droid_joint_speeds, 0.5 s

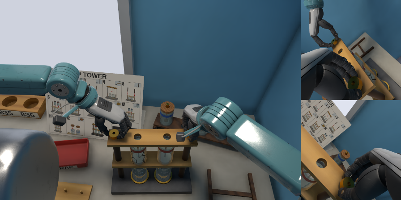R joints 128 77 -113 128 77 -62 40, 439 -293 308, -1 -1 -100, 96 26 -1, 21, tips 17 28 124, 23 64 124, 6 65 124. L joints 107 18 -93 101 102 -52 -3, 408 -67 308, 0 1 -100, -10 100 1, 21, tips 13 -28 124, 24 -64 124, 6 -65 124. Torso joints 332. Base. Camera 15 -220 894, 68 8 -73, 12 -99 1

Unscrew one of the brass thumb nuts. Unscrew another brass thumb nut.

[-0.30, -0.19, 0.21, -0.76, 1.47, -0.16, -2.69, 0.93, -0.008, -0.018, 0.006, 0.000, 0.004, 0.002, 0.000, 0.005, 0.002, 0.28, -0.18, -0.16, 0.37, -0.97, -0.43, 2.37, 0.93, 0.001, 0.013, 0.008, 0.000, -0.007, 0.003, 0.001, -0.007, 0.004, -0.004, 0.000, 0.000, 0.000]
